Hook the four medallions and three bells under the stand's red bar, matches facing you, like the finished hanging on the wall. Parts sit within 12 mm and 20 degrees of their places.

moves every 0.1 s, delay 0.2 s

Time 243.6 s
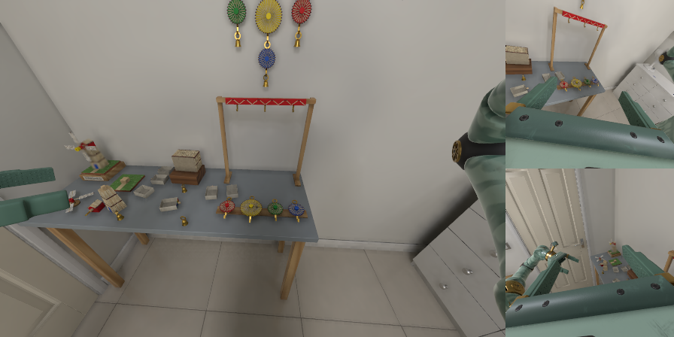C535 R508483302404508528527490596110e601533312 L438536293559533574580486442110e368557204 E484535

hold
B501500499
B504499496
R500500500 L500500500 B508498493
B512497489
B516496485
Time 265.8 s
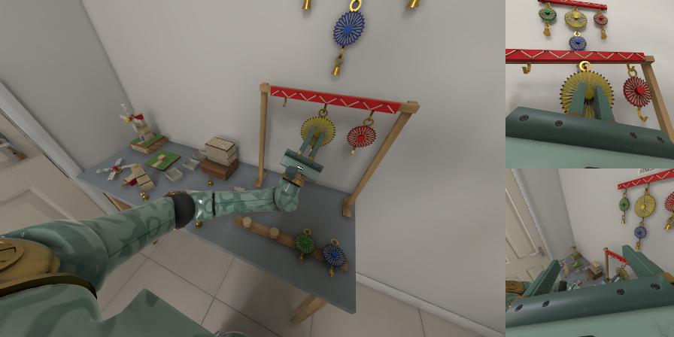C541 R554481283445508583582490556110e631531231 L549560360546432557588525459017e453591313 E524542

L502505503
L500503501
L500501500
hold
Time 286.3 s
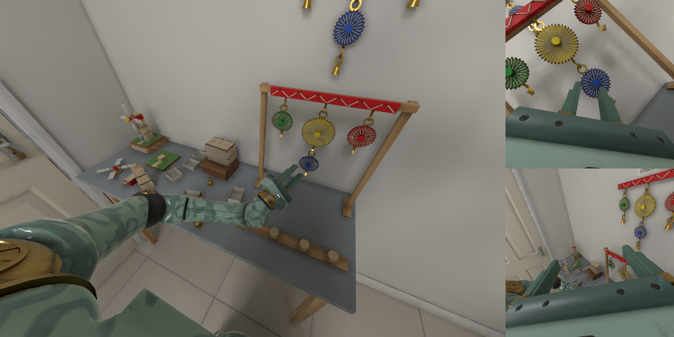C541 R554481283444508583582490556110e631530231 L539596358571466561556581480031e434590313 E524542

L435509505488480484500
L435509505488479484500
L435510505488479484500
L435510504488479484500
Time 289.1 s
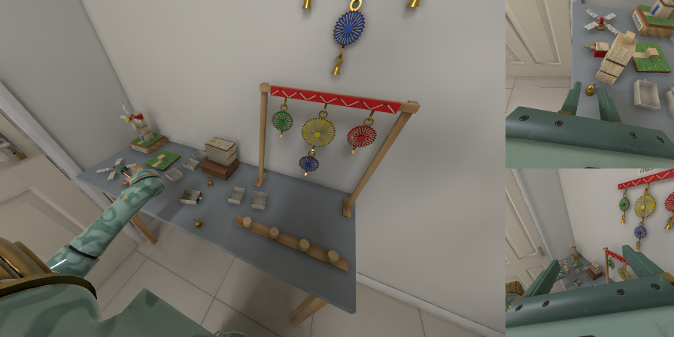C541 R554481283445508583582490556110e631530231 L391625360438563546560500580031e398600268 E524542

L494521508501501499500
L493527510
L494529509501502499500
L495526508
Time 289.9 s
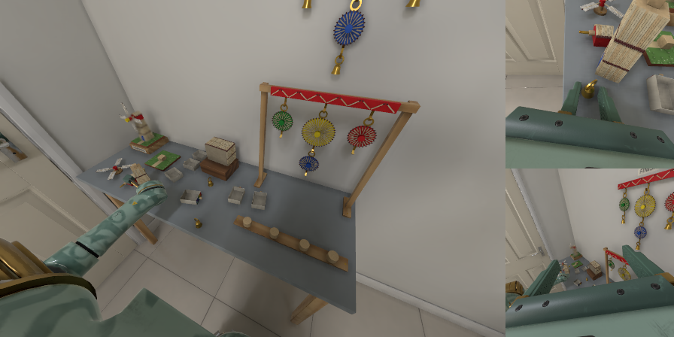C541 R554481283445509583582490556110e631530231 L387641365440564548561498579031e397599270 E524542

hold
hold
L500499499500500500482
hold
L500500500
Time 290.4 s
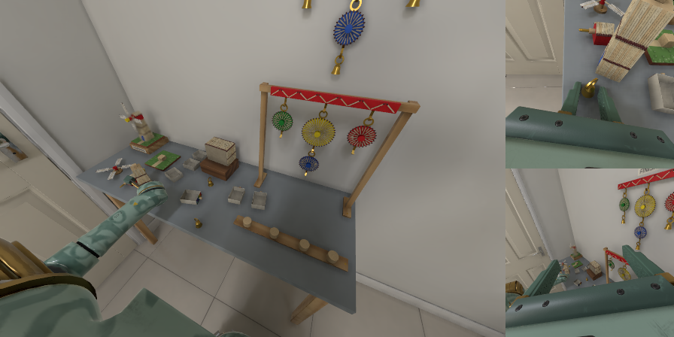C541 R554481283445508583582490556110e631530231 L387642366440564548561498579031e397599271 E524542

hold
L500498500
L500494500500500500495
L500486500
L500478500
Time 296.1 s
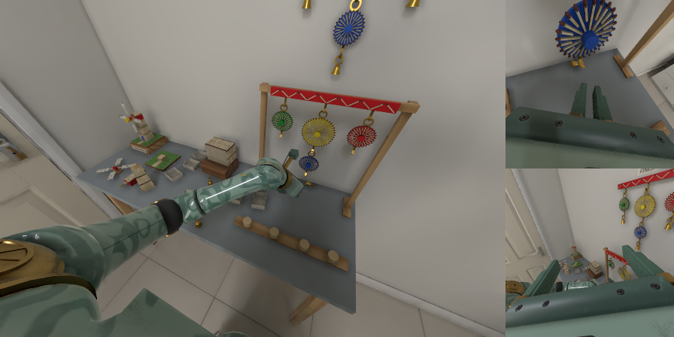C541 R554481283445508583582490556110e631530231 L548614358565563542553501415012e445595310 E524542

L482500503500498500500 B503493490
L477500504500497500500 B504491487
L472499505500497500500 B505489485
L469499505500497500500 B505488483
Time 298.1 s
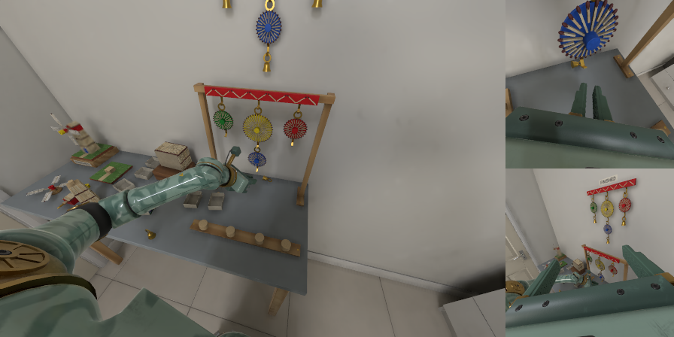C541 R554481283445509583582490556110e631530231 L503614363557563552567501426012e407588302 E524542

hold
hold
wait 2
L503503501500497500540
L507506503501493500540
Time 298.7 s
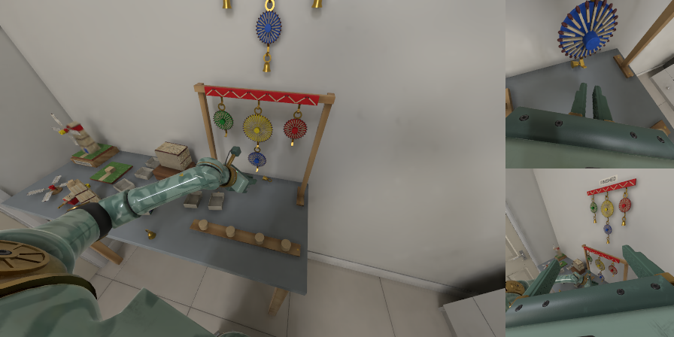C541 R554481283445508583582490556110e631530231 L503613363557563552567501426012e407588302 E524542

L513512505502488499540
L517517507503483499540
L521522509503478499540
L524524509504475498517
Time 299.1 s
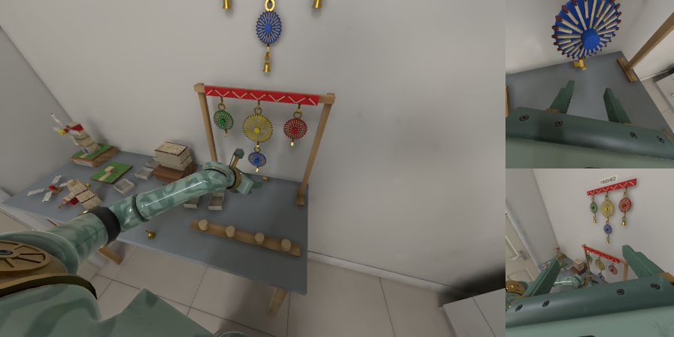C541 R554481283445509583582490556110e631530231 L506616365553562558574501432062e413593301 E524542

L525524509504474498500
L525524509504474499500
L522521510504477499500
L519519512504481499500
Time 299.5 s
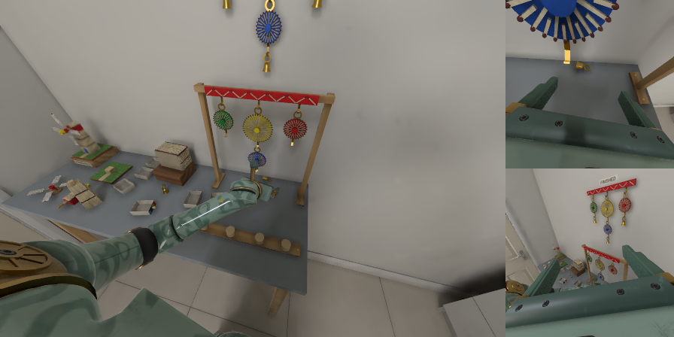C541 R554481283445509583582490556110e631530231 L516626369531559575592501461108e435606294 E524542

L514514516503487499500
L509511520501492499500
L505507524500496500500
L503505526
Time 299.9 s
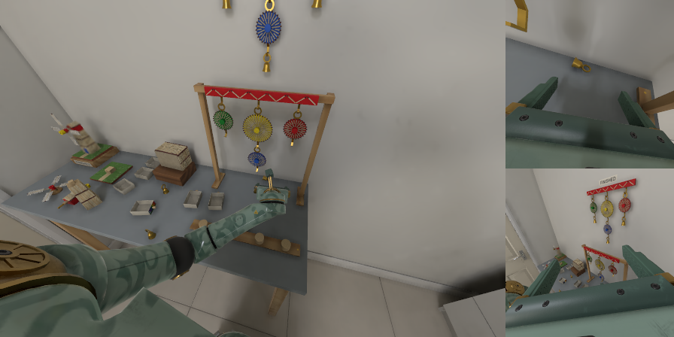C541 R554481283445509583582490556110e631530231 L524635375510555583599500488108e456608292 E524542

L502504525
L501504521
L501502515
L500501509
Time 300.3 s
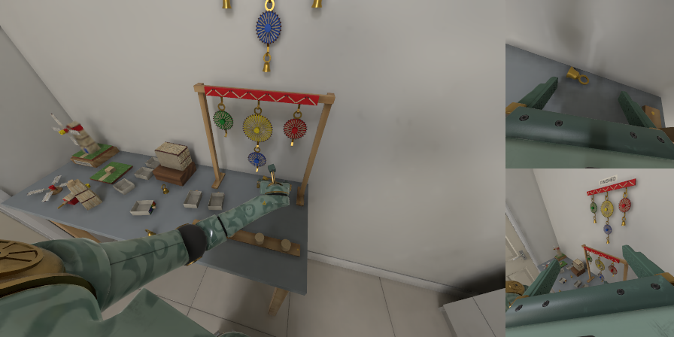C541 R554481283445508583582490556110e631530231 L525637386507555583600500492108e462603298 E524542

L500500504
hold
hold
hold
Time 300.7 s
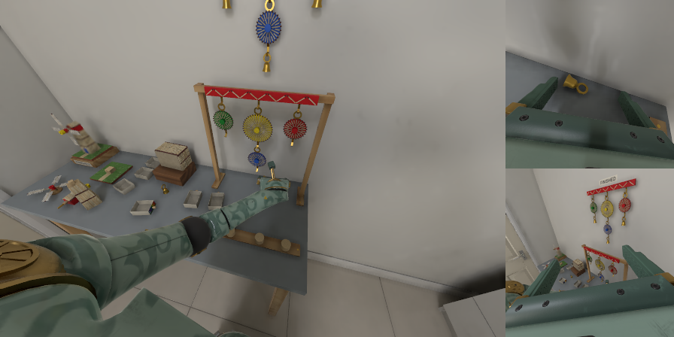C541 R554481283445508583582490556110e631530231 L526638391507555583600500492108e464600301 E524542

L500500501
L500502503501501500500
L500503504
L499503504500501500500
L500502504500502499500
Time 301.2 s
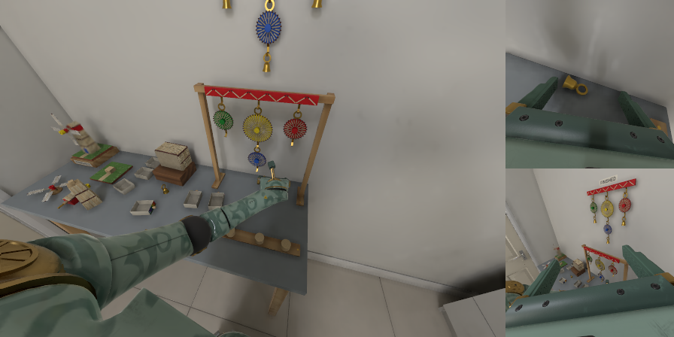C541 R554481283445508583582490556110e631530231 L526639391507554584600500491108e464600301 E524542

L499503504
L499504504500501500500
L499504503
L500504502500501500500
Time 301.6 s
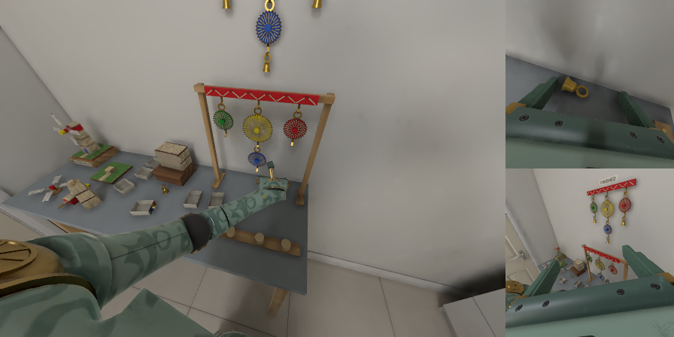C541 R554481283445508583582490556110e631530231 L526640393509554584599500489108e464599302 E524542

L500499500500500500500
hold
hold
hold
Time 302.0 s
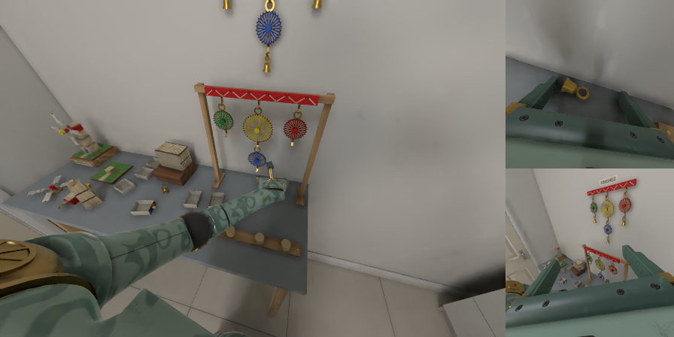C541 R554481283445508583582490556110e631530232 L526641394510554584599500488108e465599303 E524542

hold
hold
L500500500500500500460
L500500500500501500460
L500500500500501500460
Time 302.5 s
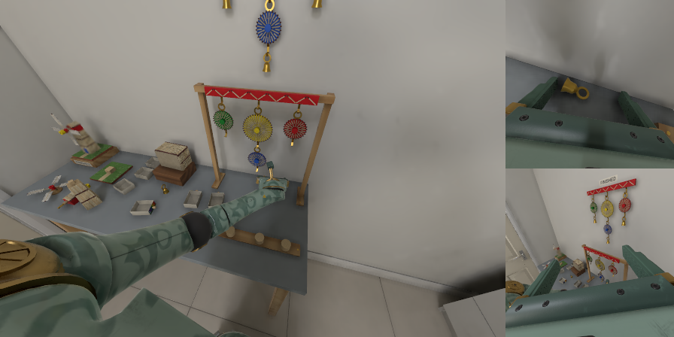C541 R554481283445508583582490556110e631530231 L526641394510554583599500489108e465599303 E524542

L499500500500500500475
hold
hold
hold
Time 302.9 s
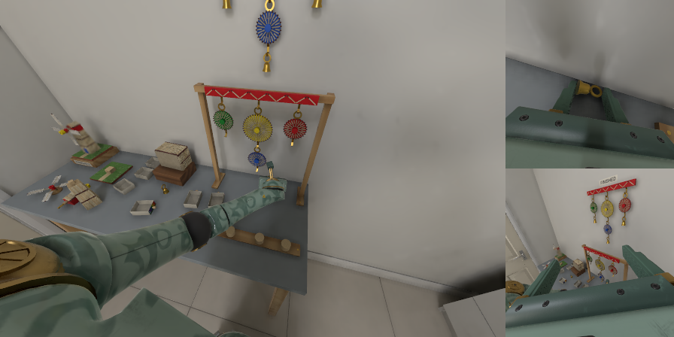C541 R554481283445508583582490556110e631530231 L526641394510554583599500488046e464599303 E524542

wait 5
L500499498
L499498494
L498497486
L497497478
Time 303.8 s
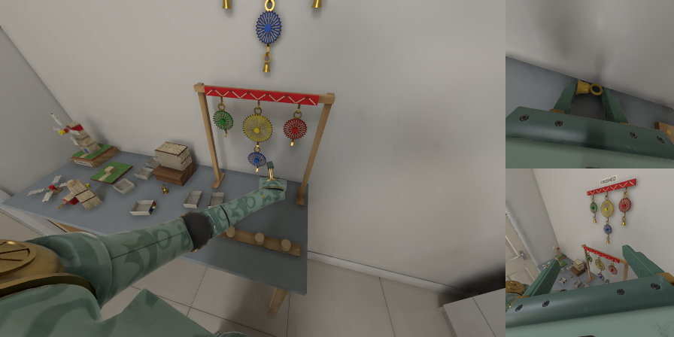C541 R554481283445508583582490556110e631530231 L525641394510554583599500488045e464599303 E524542

L496498470
L496499464
L496499461500498500500
L496499459500496500500
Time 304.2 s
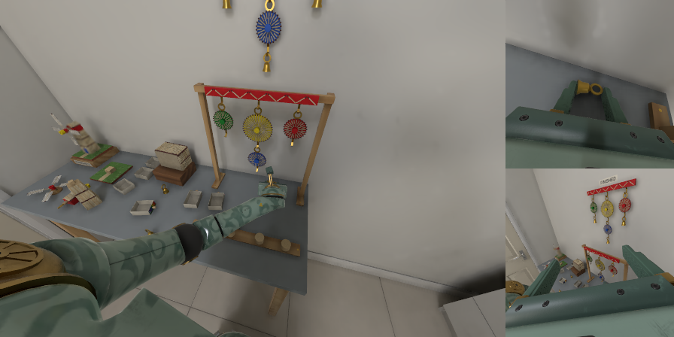C541 R554481283444508583582490556110e631530231 L524641383510554583599500488045e459604298 E524542

L497499457499494500500
L497499456498493500500
L497499457498492500500
L497500459499493501500
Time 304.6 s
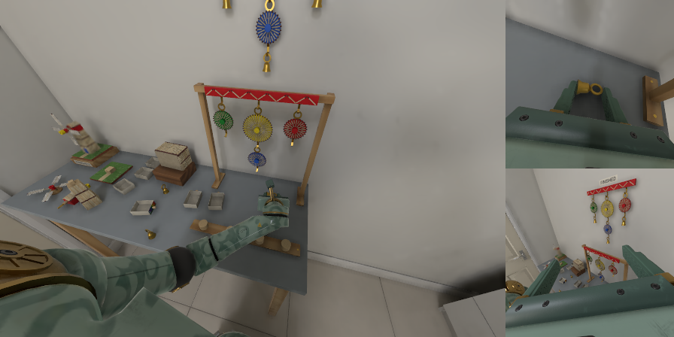C541 R554481283444508583582490556110e631530231 L523640366505555583600499494045e456611286 E524542

L498501466499495501500
L499502474500496500500
L499502484500498500500
L499501491
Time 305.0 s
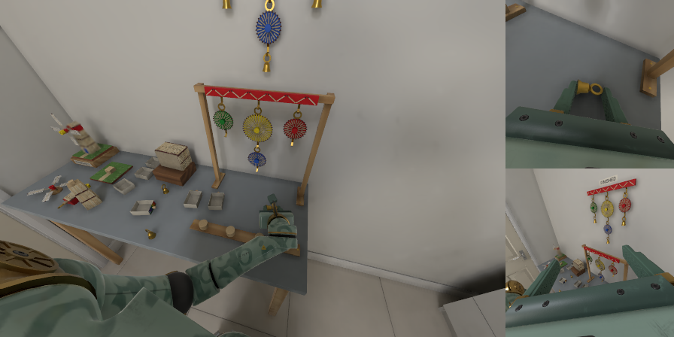C541 R554481283444508583582490556110e631530231 L521641350498557582600500503045e457615273 E524542

hold
L500500499
hold
hold
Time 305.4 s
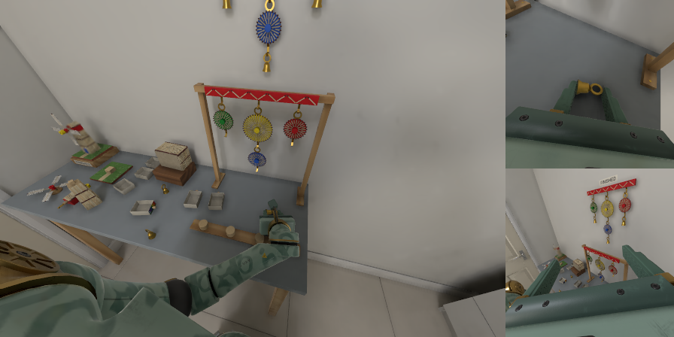C541 R554481283445508583582490556110e631530231 L521641347497557582600500504045e458616270 E524542

L500499500500500500511
hold
hold
hold
hold
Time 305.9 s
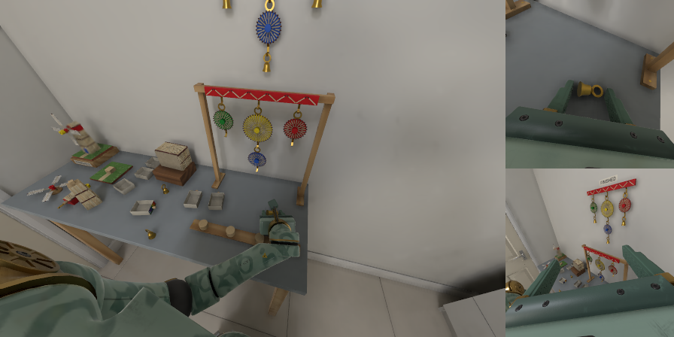C541 R554481283445508583582490556110e631530231 L521641347497557582600500504056e458616270 E524542

L499496500
L499490500
L497481502500503501500
L493471504500507502500
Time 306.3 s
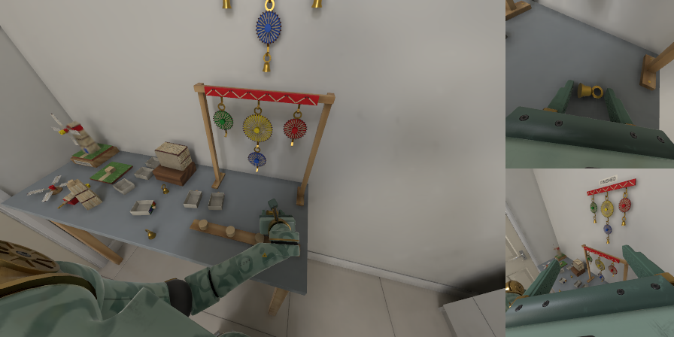C541 R554481283445508583582490556110e631530231 L521641347497557582600500504056e458616270 E524542

L487460508501512503500
L482453511501517504500
L479450513501521506500
L479452513500523507500
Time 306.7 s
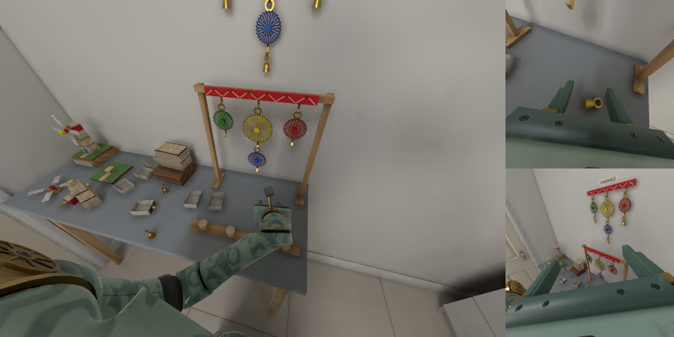C541 R554481283444508583582490556110e631530231 L517626349506557582599503490056e453616272 E524542

L483464510498524508500
L490478507495523509500
L498497502491522510500
L505512497488522511500
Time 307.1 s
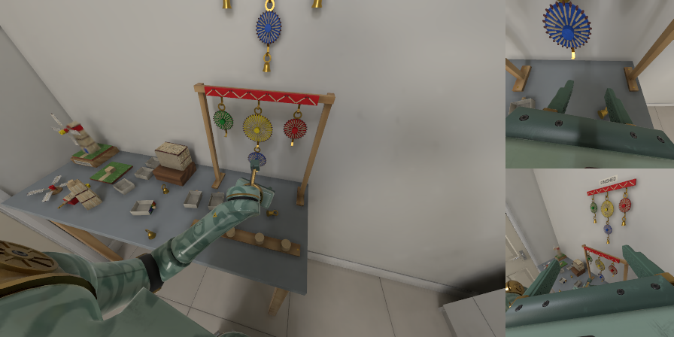C541 R554481283444508583582490556110e631530231 L509609353527559576589514458056e439613283 E524542

L509522494486521512500
L510525493485521513500
L510526492485521513500
L509526491485521513500
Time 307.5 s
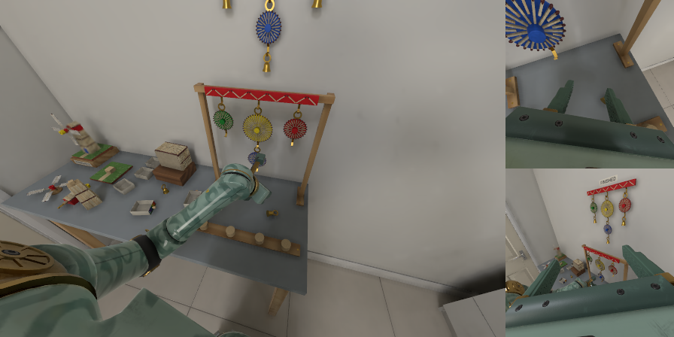C541 R554481283445508583582490556110e631530231 L512614352536576554568518429056e435608292 E524542

L508525491485520513500
L508524492485520513500
L507521493486518512500
L506518493488516510500
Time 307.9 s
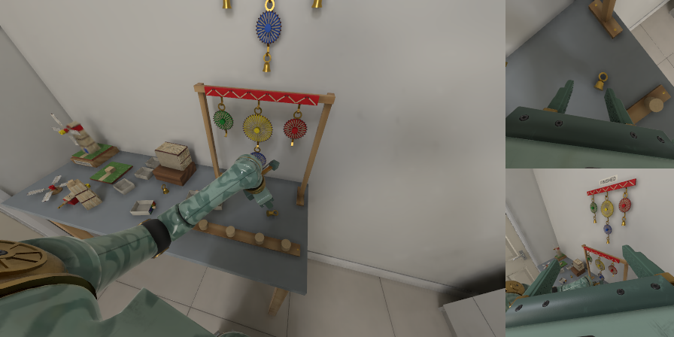C541 R554481283445508583582490556110e631530231 L516626349531592525540511409056e439603300 E524542

L504513495492511507500
L503507497495507504500
L501503498
hold
